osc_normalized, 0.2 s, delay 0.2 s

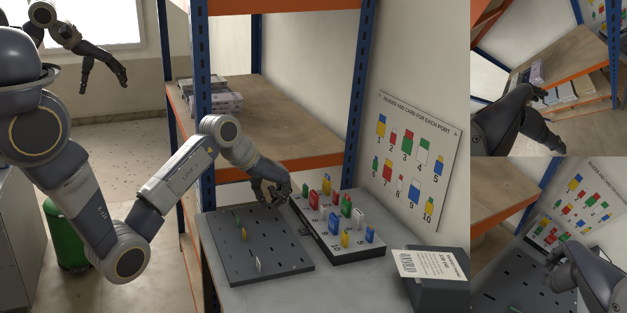R 551 -141 65, 3 0 -100, 96 -26 3, 12, tips 15 33 124, 23 60 125, 7 60 125, -10 40 66, -21 39 60. L 326 355 259, 0 0 -100, -100 0 0, 96, tips 15 12 123, 21 -106 124, 4 -106 125, -13 -107 122, -28 -104 102. Base. Camera 66 -790 583, 46 77 -44, 85 -52 -2

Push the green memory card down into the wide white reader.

[-0.133, 0.074, -0.076, 0.001, 0.001, -0.007, 0.75, 0.000, 0.000, 0.000, 0.000, 0.000, 0.000, 0.000, 0.000, 0.000, 0.000, 0.000, 0.000, 0.000, 0.000, 0.000, 0.000, 0.000, 0.000, 0.000, 0.000, 0.000, -1.00, 0.000, 0.000, 0.000, 0.000, 0.000, 0.000, 0.000, 0.000, 0.000, 0.000, 0.000, 0.000, 0.000, 0.000, 0.000, 0.000, 0.000, 0.000]
